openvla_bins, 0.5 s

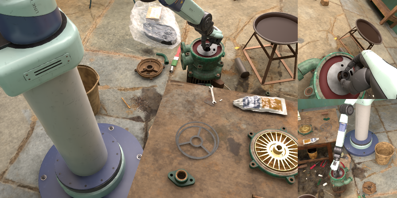R 275 -253 1317, -4 58 81, 82 -45 36, 12, tips 15 29 124, 15 65 125, 6 45 62, -11 43 55, -22 41 51. Camera 1187, -6 -64 -77

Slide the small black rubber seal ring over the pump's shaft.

128 128 128 128 128 128 49 127 118 130 127 137 129 128 128 128 128 128 128 128 128 128
